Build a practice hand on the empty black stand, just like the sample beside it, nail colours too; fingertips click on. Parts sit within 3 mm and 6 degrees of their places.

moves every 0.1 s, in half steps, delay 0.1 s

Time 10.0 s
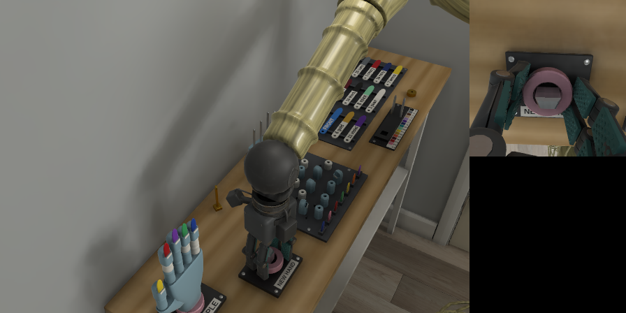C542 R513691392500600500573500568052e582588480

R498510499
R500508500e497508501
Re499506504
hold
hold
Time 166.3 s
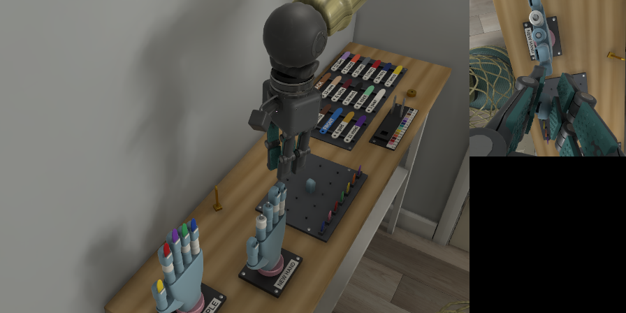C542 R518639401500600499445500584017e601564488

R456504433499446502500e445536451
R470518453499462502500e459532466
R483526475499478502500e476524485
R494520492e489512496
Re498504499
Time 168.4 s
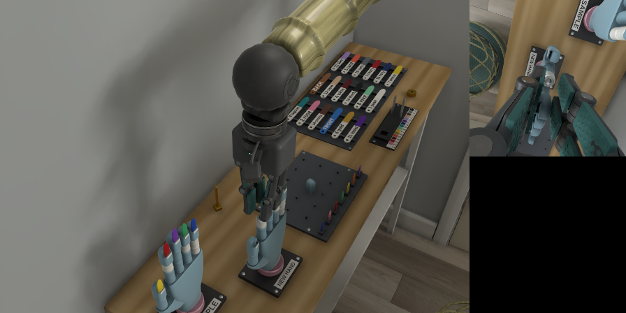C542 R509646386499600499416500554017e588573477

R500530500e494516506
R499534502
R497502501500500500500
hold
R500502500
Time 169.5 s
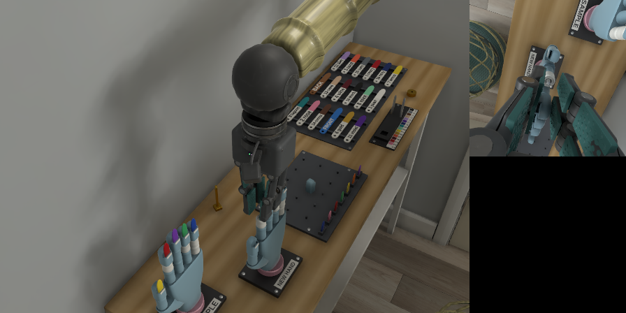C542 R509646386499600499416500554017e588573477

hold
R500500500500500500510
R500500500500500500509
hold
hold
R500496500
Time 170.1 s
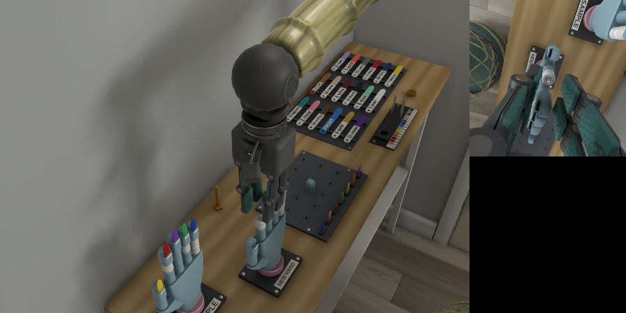C542 R509646386499600499416500554026e588573477

R500484500
R505470504497496501500
R515464522497482501500
R528466546495468502500e530510559
R540482567492452504500e539530588
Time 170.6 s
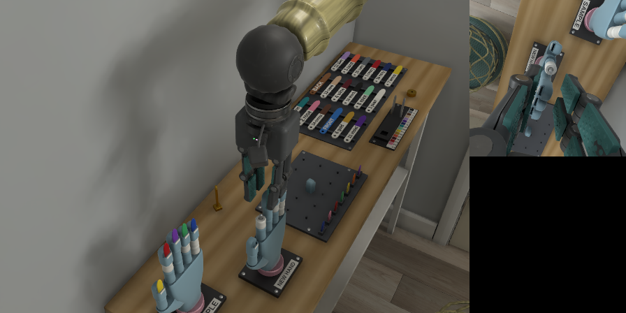C542 R511639390499600498411500546026e590571480

R546504580492442504500e544546603
R549524583491440501500e545558601
R549540581491440501500e544568596
R546558574492446499500e538574584
R542570568492452497500e532576571
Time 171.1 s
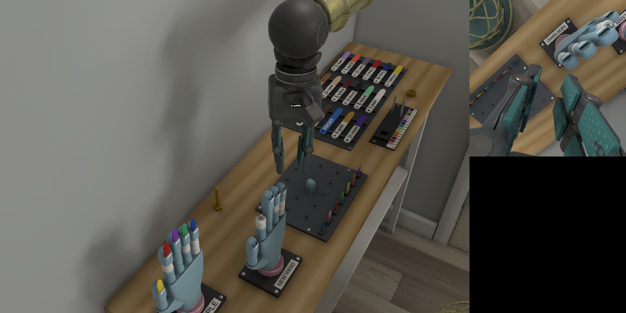C542 R522643409499599489400499500026e602584506

R538578560494454498500e531576562
R536580560494456498500e531574556
R536580560494458498500e531572549
R534580559495458496500e533568546
R535580557495456496500e532570541
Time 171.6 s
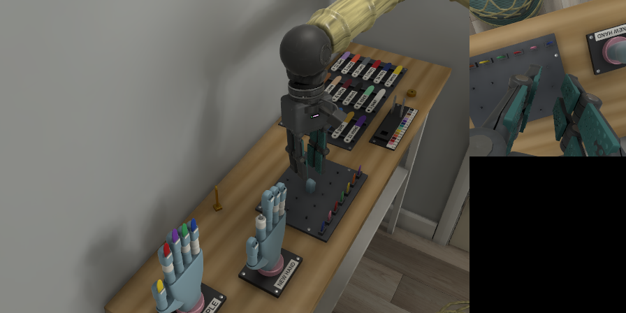C542 R533665428508598484411499454026e611605523

R534574554495458496500e530562534
R528558546497468497500e529542527
R519540530499478497500e519528517
R510520512
hold
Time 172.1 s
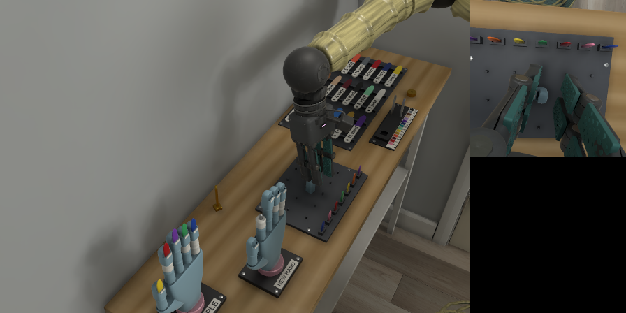C542 R540681440515597484429500430026e619619532

hold
R498498499500500500500
hold
R500504500
R500514500500502500500
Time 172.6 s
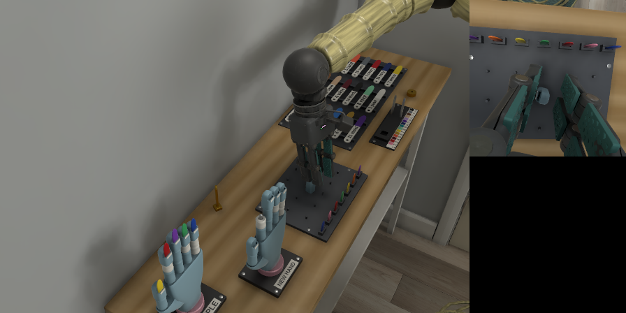C542 R540681440516597484429500430026e619620532

R498524499500504500500
R498528499
R498528499e499516502
R500524500e499520502
R500520500
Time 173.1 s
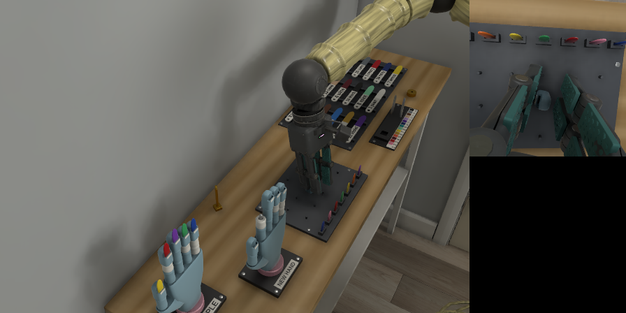C542 R540688440515597484427500431026e619622532

R500512500
hold
hold
R500500500500500500474
hold
hold
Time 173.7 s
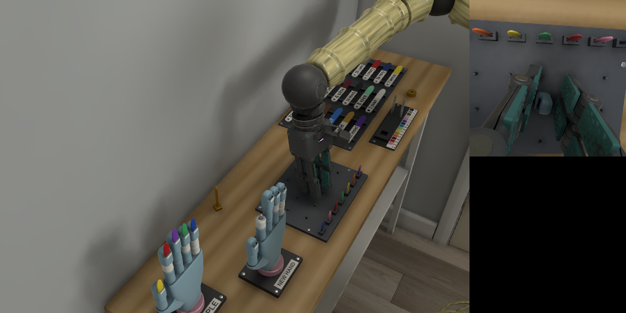C542 R540690440515597484427500431026e619624532

hold
R501496498
R501484498
R498466495500504500500
R487444478500516500500e486470486
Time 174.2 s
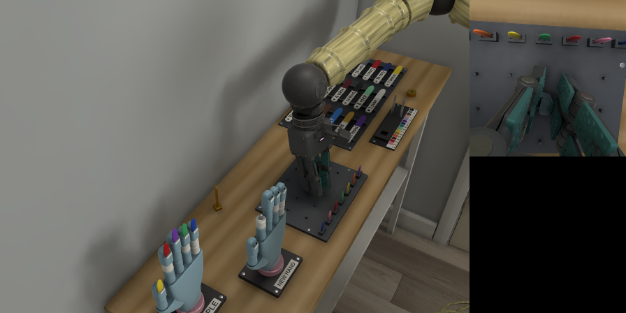C542 R540689440515597484427500431017e619623532

R474426459500528500500e478458479
R468418446501534498500e467452469
R466414441500538500500e466446464
R464414440500538500500e469442463
R464414440500538500500e471440462
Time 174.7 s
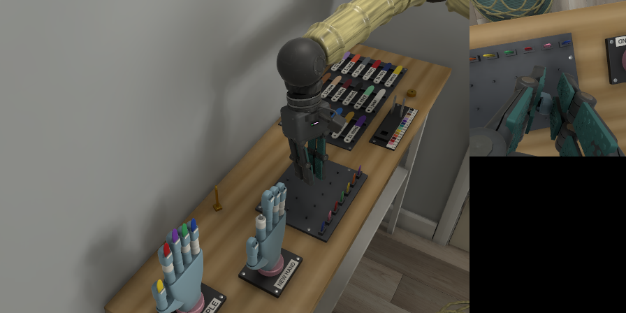C542 R534669429511598481412500452017e612611526

R464414440498540499500e471440458
R464416440498540499500e475438457
R463420438500542500500e473436450
R459428430499546502500e471434443
R454438422499550502500e468436435
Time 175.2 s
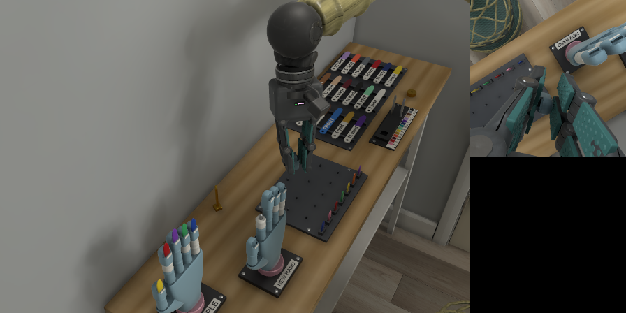C542 R524646413504597478401501488017e604594513

R449448416500554500500e465438426
R447464411500558500500e463440419
R448480413499558502500e464446417
R455506424499550502500e469464427
R465530443499538502500e473482444
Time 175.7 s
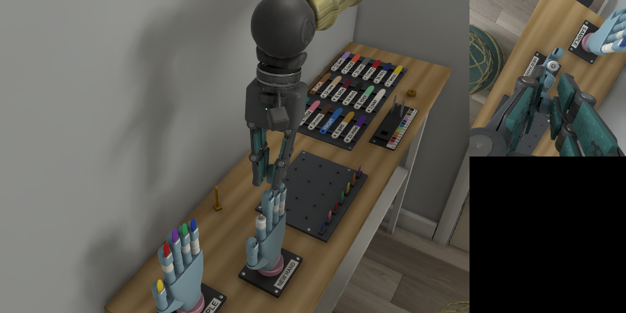C542 R511634390492598480407501538017e595577492

R480544472499522502500e480502472
R496542494
R501526503
R501508503
hold
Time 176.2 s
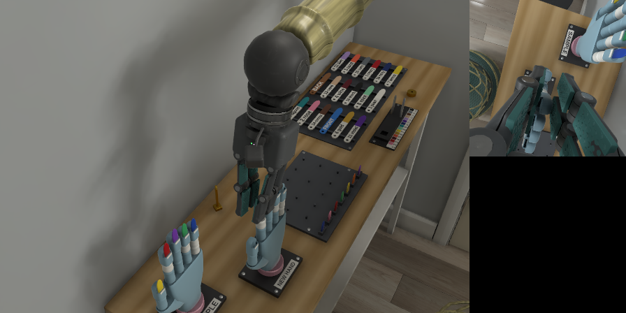C542 R506643382488597481416500554017e591577485

hold
hold
R503504503
R504508506
R502510505
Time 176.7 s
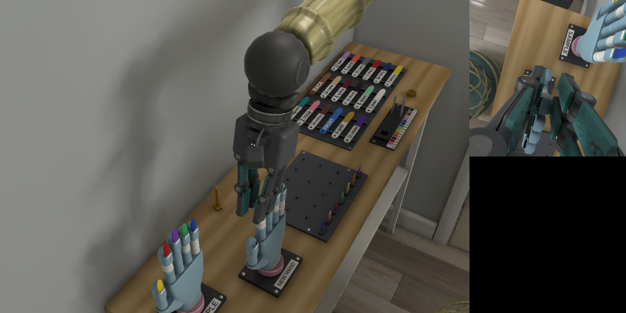C542 R507643382488597481416500554017e591577485

R499510502
R501512498
R501514498
R500520500
R499524502
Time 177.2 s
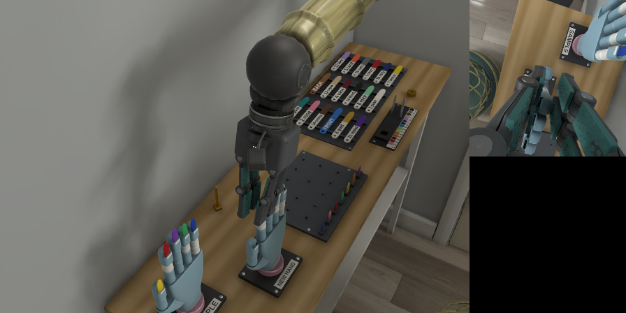C542 R507645383487597481416500554017e591577486

R500528500
R500534500
R497502501
R498500499
R499500497
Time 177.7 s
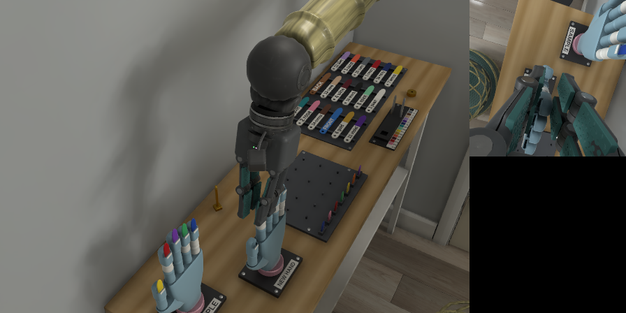C542 R507645383488598482416500554018e591576485

hold
hold
hold
R502500501
hold
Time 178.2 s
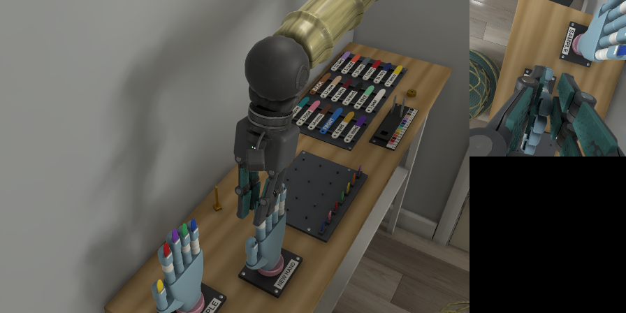C542 R507645383488597481416500554017e591576485

R502504501
R500508500
R500512500
R502514501
R502518501
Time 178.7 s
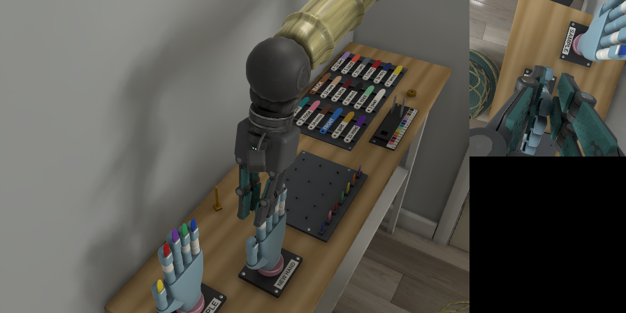C542 R507646383488597481416500554017e591576486

R502520501e494514504
R502524501
R499526502
R500528500
R502528501
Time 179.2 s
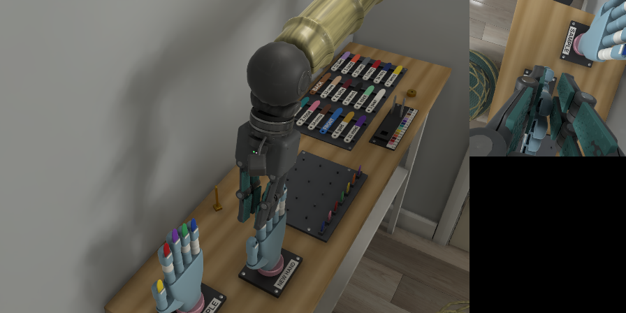C542 R507647383487597481416499554017e591578486

hold
hold
R499512502
R500498500
R500494500
